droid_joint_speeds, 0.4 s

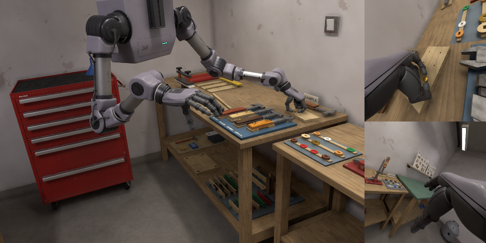R joints -5 12 136 18 -59 3, 494 -250 276, 53 18 -83, 82 13 56, 96, tips 15 -12 123, 26 105 124, 5 106 125, -16 106 122, -40 102 103. L joints 9 36 70 32 -46 5, 499 579 17, 0 0 -100, -96 -27 0, 10, tips 15 -29 109, 22 -64 109, 5 -44 74, -11 -40 66, -27 -38 59. Torso joints 600. Base. Camera 987 -949 606, -60 71 -36, 78 61 -8

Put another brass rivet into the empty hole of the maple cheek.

[0.00, 0.00, 0.00, 0.00, 0.00, 0.00, 0.00, 0.000, 0.000, 0.000, 0.000, 0.000, 0.000, 0.000, 0.000, 0.000, 0.000, 0.000, 0.000, 0.000, 0.000, 0.000, 0.00, 0.00, 0.00, 0.00, 0.00, 0.00, 0.98, 0.002, -0.012, 0.000, -0.001, 0.018, 0.002, 0.000, 0.000, 0.000, 0.000, 0.000, 0.000, 0.000, 0.000, 0.000, 0.000, 0.000, 0.000, 0.000]
